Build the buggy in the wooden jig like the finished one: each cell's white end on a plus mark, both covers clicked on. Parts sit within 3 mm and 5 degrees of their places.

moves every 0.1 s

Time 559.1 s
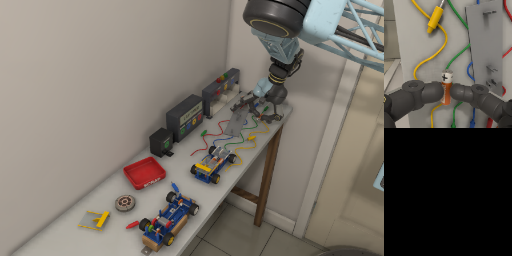C536 R566673506482597514420477556007t500482658i530601674m500512660r470602674e541541407

R471483454506500504500e506480436
R469485450504500504500e511480440
R468487449500499503500e514478445
R467489448498499503500e517477452
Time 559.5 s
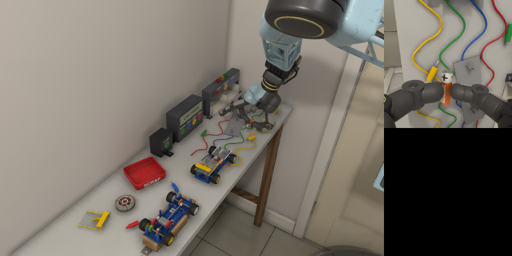C536 R550665482476595519422469554007t500482658i530600675m500512660r470600675e546532380

R466491448497499503500e519478457
R466491448496499502500e520479461
R466492448496499502500e521480463
R466494448496499502500e521483466
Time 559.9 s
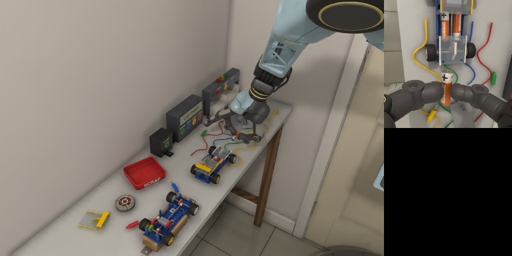C536 R535662459473595514422469555007t500482658i530600675m500512660r470600675e554523362

R467495448496499502500e521485469
R466496448496499502500e521486471
R466496448496499502500e520489473
R466497448496499502500e518491475
